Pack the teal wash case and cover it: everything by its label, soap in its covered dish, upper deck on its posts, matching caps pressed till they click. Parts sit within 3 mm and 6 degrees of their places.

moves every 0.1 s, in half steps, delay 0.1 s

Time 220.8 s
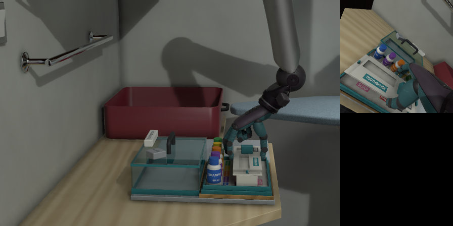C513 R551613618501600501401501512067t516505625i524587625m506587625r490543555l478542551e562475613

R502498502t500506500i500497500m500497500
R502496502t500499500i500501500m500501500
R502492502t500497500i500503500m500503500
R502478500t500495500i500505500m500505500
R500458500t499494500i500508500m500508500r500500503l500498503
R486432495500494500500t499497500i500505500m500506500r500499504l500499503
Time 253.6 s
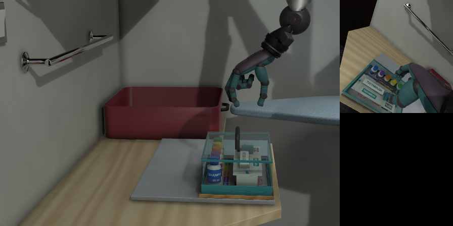C513 R551575611500600500401500511045t515516624i523576626m506577625r490540566l479539559e595437615

hold
hold
hold
hold
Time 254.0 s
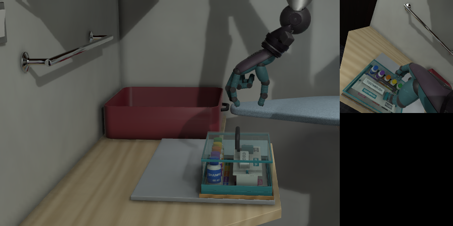C513 R551575611500600500401500511045t515516624i523576626m506577625r490540566l479539559e595437615

hold
hold
hold
hold
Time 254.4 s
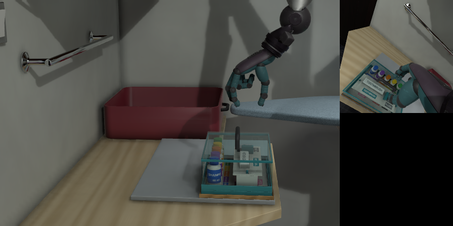C513 R551575611501600500401500511045t515516624i523576626m506577625r490540566l479539559e595437615

done
